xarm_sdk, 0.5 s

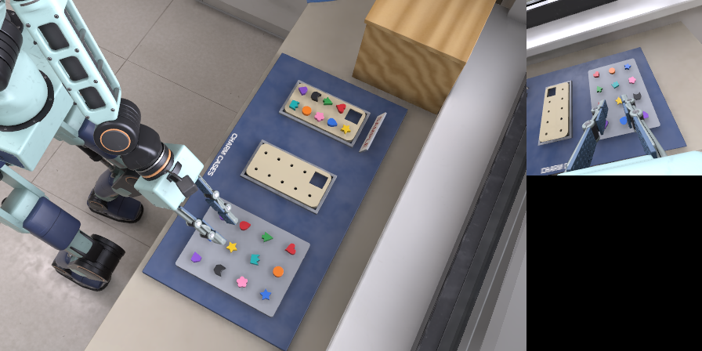R 493 -88 92, 60 -8 -80, -13 -99 0, 32. Camera 672 -401 1098, -13 39 -91, 94 35 2
arm.set_servo_cartesian([493.3, -87.7, 92.1, 179.8, -37.2, -7.3])
arm.set_gripper_position(196)

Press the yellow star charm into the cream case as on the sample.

arm.set_servo_cartesian([511.9, -98.7, 60.9, 179.8, -37.2, -7.8])
